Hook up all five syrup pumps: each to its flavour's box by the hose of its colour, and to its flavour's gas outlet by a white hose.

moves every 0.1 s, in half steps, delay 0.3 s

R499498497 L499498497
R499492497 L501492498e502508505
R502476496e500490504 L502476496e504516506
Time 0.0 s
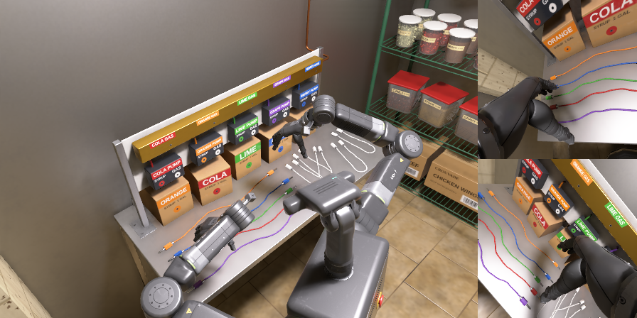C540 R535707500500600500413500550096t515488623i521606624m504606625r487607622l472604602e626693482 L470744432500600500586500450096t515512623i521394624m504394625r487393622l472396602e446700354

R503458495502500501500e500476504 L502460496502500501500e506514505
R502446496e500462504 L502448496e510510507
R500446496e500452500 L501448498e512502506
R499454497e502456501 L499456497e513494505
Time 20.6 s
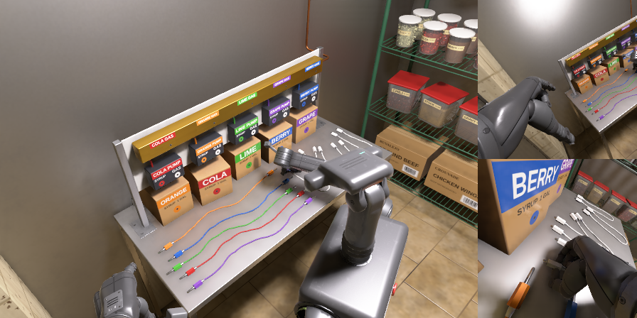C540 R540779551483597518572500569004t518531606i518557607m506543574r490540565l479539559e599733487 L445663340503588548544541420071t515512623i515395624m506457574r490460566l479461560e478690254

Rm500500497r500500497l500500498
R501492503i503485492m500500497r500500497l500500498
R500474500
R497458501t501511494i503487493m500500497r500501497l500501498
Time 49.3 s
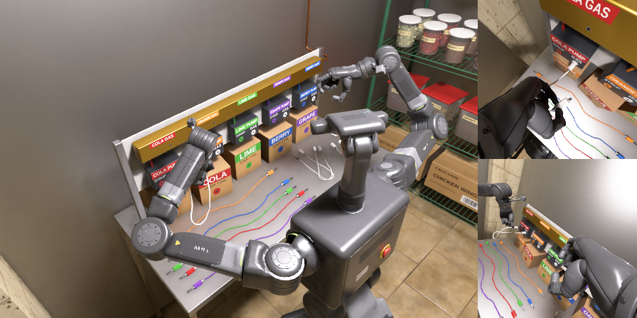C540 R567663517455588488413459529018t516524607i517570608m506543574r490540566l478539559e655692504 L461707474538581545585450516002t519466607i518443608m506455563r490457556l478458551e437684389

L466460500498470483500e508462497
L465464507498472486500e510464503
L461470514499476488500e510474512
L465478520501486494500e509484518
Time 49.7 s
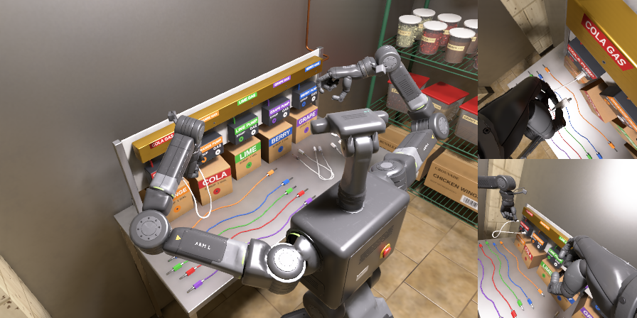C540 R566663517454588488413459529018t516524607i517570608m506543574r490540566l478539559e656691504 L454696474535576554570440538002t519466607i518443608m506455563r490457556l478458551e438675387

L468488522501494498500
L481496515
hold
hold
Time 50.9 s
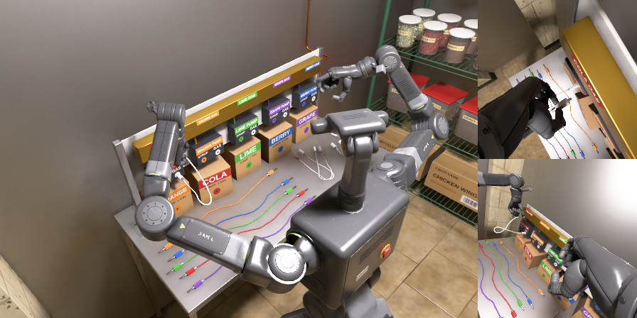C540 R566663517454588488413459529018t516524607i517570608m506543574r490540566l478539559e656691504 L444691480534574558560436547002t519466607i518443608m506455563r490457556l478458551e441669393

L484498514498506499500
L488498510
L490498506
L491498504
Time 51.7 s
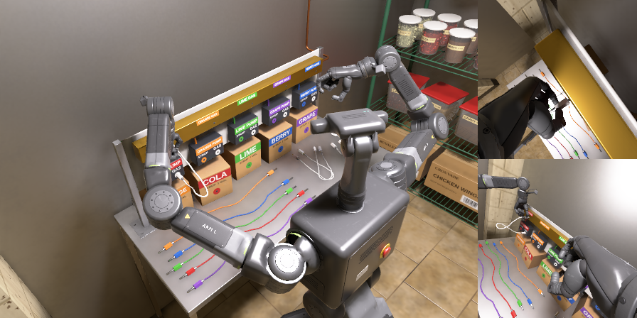C540 R566663517455588488413459529018t516524607i517570608m506543574r490540566l478539559e656691504 L438690487541575552563436544002t519466607i518443608m506455563r490457556l478458551e444668401

L493500505
hold
hold
L498500499
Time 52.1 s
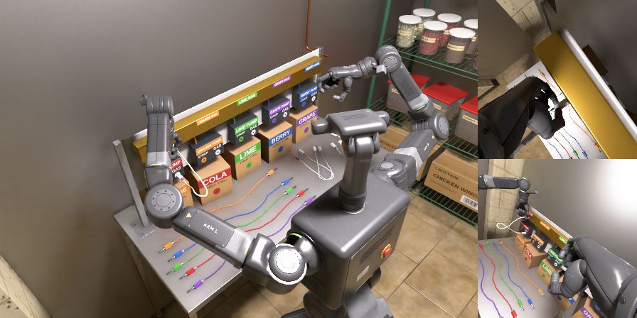C540 R567663516454588488413459529018t516524607i517570608m506543574r490540566l478539559e656691504 L437690488540575552563436544002t518466607i518443608m506455563r490457556l478458551e445668402

L503500495
L506498492504500502500
L508496488505500503500
L505496491507498504500
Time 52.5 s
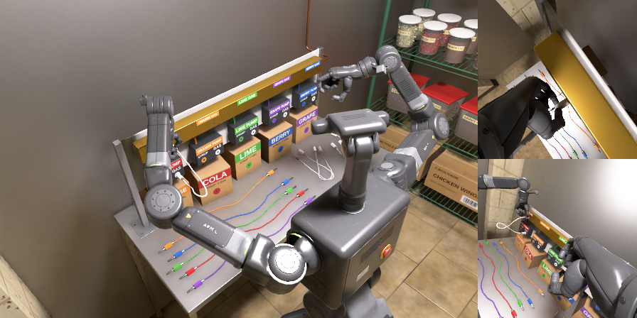C540 R567663516454588488413459529018t516524607i517570608m506543574r490540566l478539559e656691504 L437690488540575552563436544002t518466607i518443608m506455563r490457556l478458551e445668402

L498496495504498505500
L495498502
L493498505
L492500507t502485491
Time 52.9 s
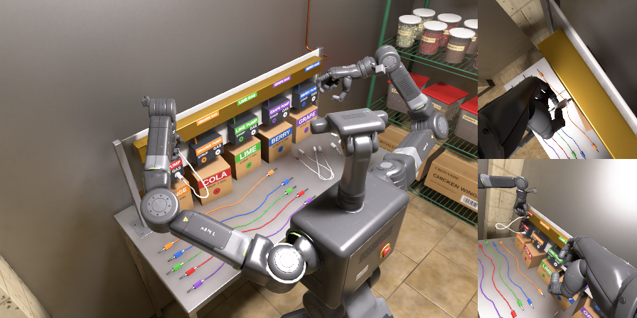C540 R566663517455588488413459529018t516524607i517570608m506543574r490540566l478539559e656691504 L438690487539574555564436542002t518466607i518443608m506455563r490457556l478458551e443669399

L490498506
hold
hold
L493500505
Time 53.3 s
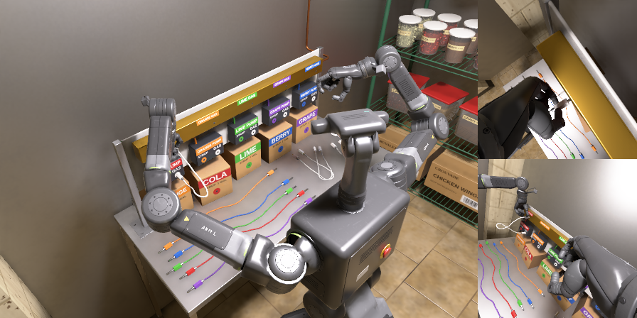C540 R567663517454588488413459529018t516524607i517570608m506543574r490540566l478539559e656691504 L437690487537574555565436542002t517466607i518443608m506455563r490457556l478458551e444669399

hold
hold
L500498500
L503500495
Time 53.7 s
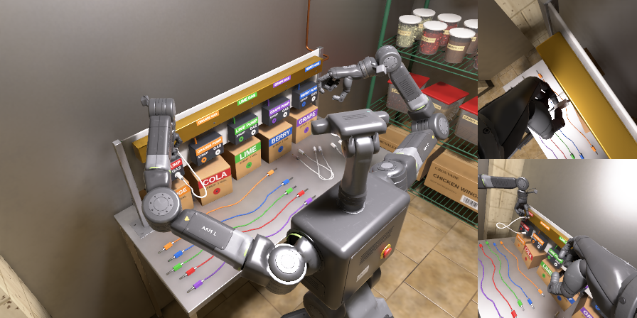C540 R567663516454588488413459529018t516524607i517570608m506543574r490540566l478539559e656691504 L437690488537574555565436542002t517466607i518443608m506455563r490457556l478458551e444669400

L505500491496502495500
L506500492489504490500
L505500496488504489500
L498500499490504493500
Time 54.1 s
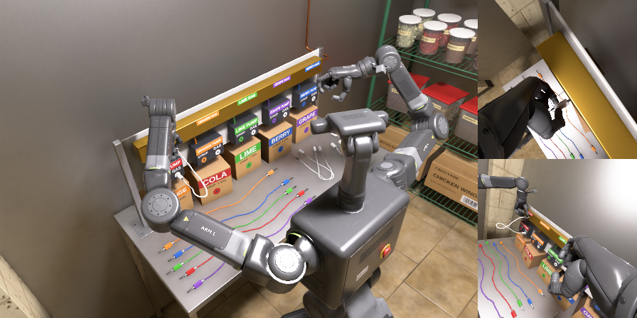C540 R566663517455588488413459529018t516524607i517570608m506543574r490540566l478539559e656691504 L437690487537574556565436542002t518466607i518443608m506455563r490457556l478458551e443669399

L495500502
L494498504498502499500
L494498504498500499500
L491498504
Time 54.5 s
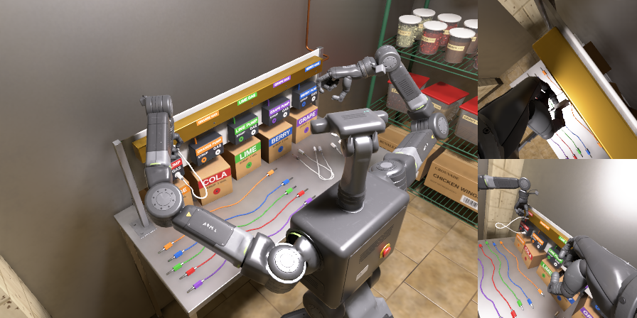C540 R566663517455588488413459529018t516524607i517570608m506543574r490540566l478539559e656691504 L438691487544576549562435545002t518466607i518443608m506455563r490457556l478458551e445668403

hold
hold
hold
hold
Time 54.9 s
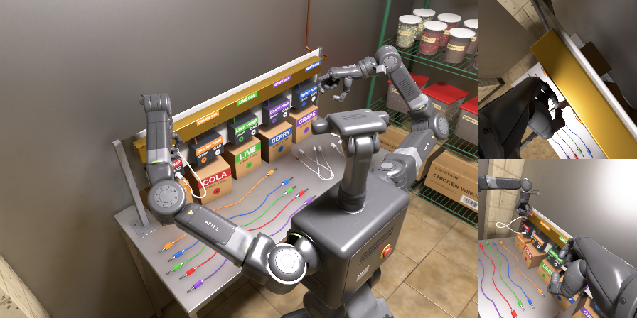C540 R567663516454588488413459529018t516524607i517570608m506543574r490540566l478539559e656691504 L437691487544576548561436546002t517466607i518443608m506455563r490457556l478458551e447668405

L501500494e496494487
L510500485
L517500475
L523500469e487500464
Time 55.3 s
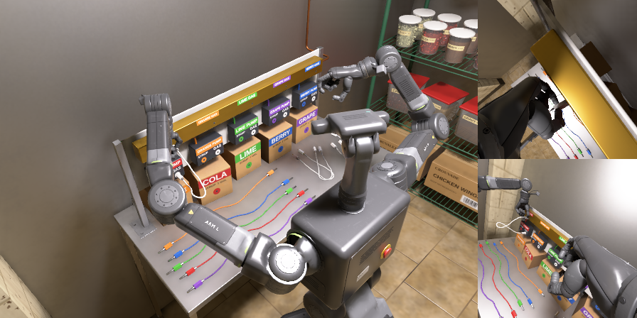C540 R567663516454588488414459529018t516524607i517570608m506543574r490540566l478539559e656691504 L437691488544576548562436546002t517467607i518443608m506455563r490457556l478458551e447668405

L524496467e491488461
L524496467e491490464
L522496471
L516500477t503484491
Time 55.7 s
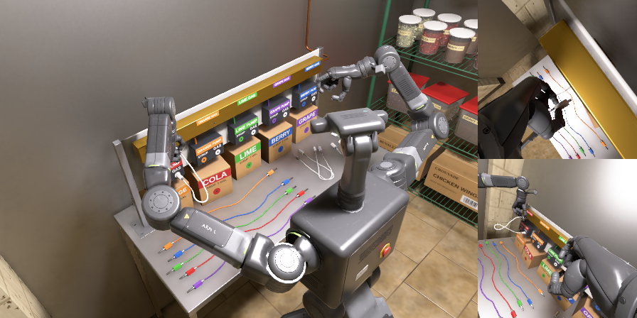C540 R566663517455588488413459529018t516524607i517570608m506543574r490540566l478539559e656691504 L441691483544576548561436546002t518467607i518443608m506455563r490457556l478458551e444667400

L509498487
hold
hold
hold
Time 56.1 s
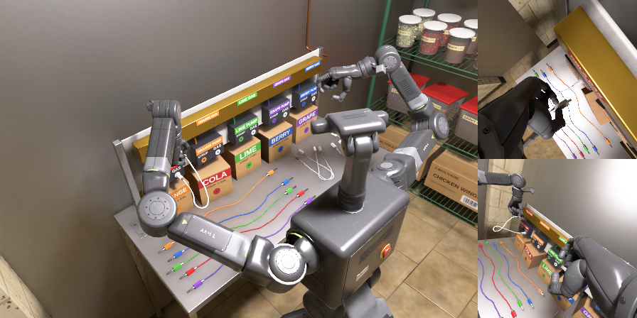C540 R567663517454588488413459529018t516524607i517570608m506543574r490540566l478539559e656691504 L445691479544576548562436546002t518467607i518443608m506455563r490457556l478458551e442666394

hold
hold
L491498504502500501500
L484498514504498502500
L481498519505496503500
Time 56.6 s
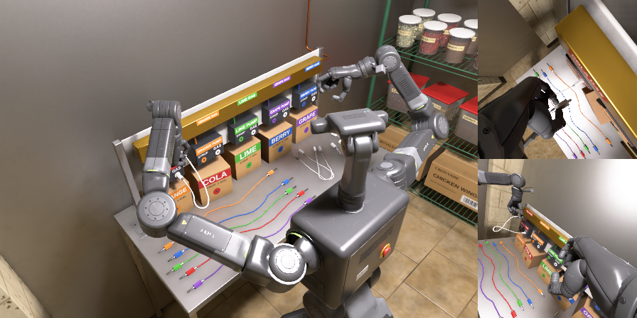C540 R566663517455588488413459529018t516524607i517570608m506543574r490540566l478539559e656691504 L445691478544576548561436546003t518467607i518443608m506455563r490457556l478458551e442666393

L479496519507496504500
L479496519508496506500
L480496517506496505500
L484498514
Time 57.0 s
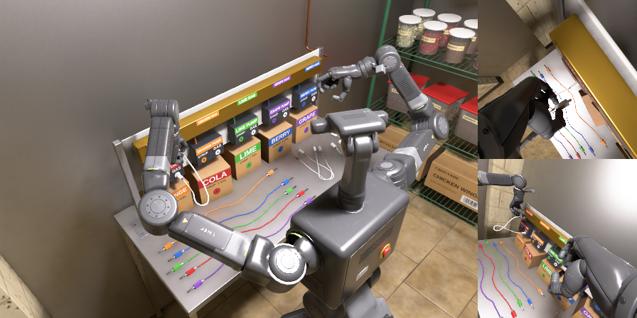C540 R566663517455588488413459529018t516524607i517570608m506543574r490540566l478539559e656691504 L442691481542575551562435545003t518467607i518443608m506455563r490457556l478458551e443666395

L487498511504498502500
L491498509502500501500
L490498506
L493498505
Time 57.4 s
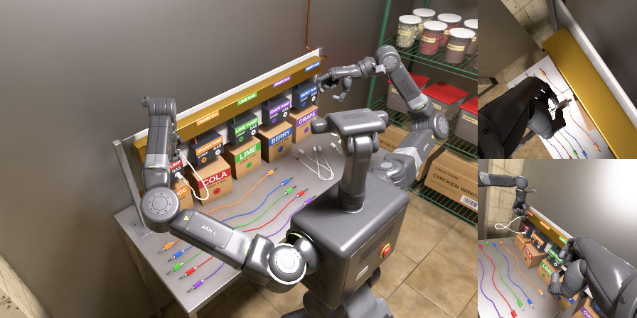C540 R566663517455588488413459529018t516524607i517570608m506543574r490540566l478539559e656691504 L439690486539575554563436544003t518467607i518443608m506455563r490457556l478458551e444666397

L494498504
L494498504
L490498506
hold
